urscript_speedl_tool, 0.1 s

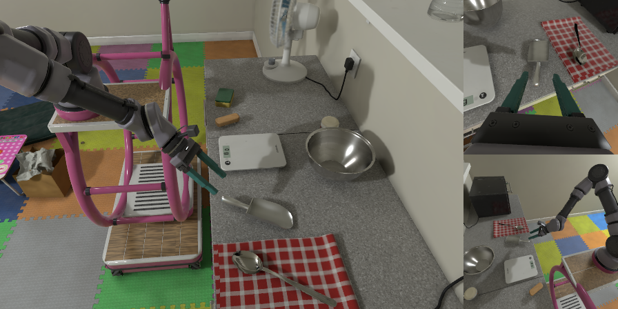R -40 655 553, 71 65 -27, -35 -1 -94, 52. Camera 762, 0 70 71, 100 0 0

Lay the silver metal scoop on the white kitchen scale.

speedl(in_tool([-0.032, -0.021, 0.014, 0.04, 0.00, 0.02]), a=5)
rq_move(89)
